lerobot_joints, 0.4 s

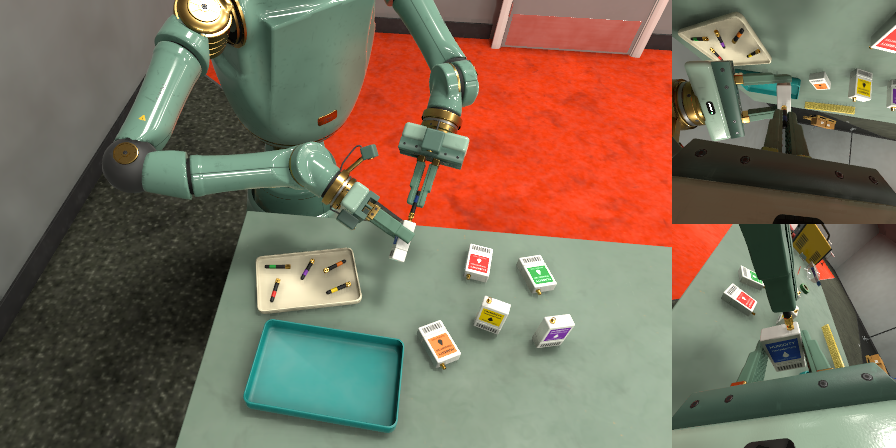R joints 67 56 -76 120 20 -50 -155, 584 -170 119, 86 36 -37, 49 -37 79, 44. L joints 63 1 -46 90 -158 83 156, 565 -128 168, 39 -70 -59, 87 49 -1, 6. Torso joints 291. Camera 942 -617 791, -51 42 -75, 63 78 1
{"right_j1.pos": 67.1, "right_j2.pos": 56.4, "right_j3.pos": -76.3, "right_j4.pos": 120.2, "right_j5.pos": 20.5, "right_j6.pos": -49.8, "right_j7.pos": -155.1, "right_grip.pos": 40, "left_j1.pos": 62.6, "left_j2.pos": 0.9, "left_j3.pos": -46.1, "left_j4.pos": 90.5, "left_j5.pos": -158.3, "left_j6.pos": 83.0, "left_j7.pos": 156.0, "left_grip.pos": 6, "t1.pos": 291.2}

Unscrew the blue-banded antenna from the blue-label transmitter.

{"right_j1.pos": 67.0, "right_j2.pos": 56.5, "right_j3.pos": -76.4, "right_j4.pos": 120.0, "right_j5.pos": 20.4, "right_j6.pos": -49.8, "right_j7.pos": -155.0, "right_grip.pos": 31, "left_j1.pos": 62.8, "left_j2.pos": 1.1, "left_j3.pos": -46.1, "left_j4.pos": 90.9, "left_j5.pos": -158.3, "left_j6.pos": 83.4, "left_j7.pos": 156.2, "left_grip.pos": 16, "t1.pos": 291.2}
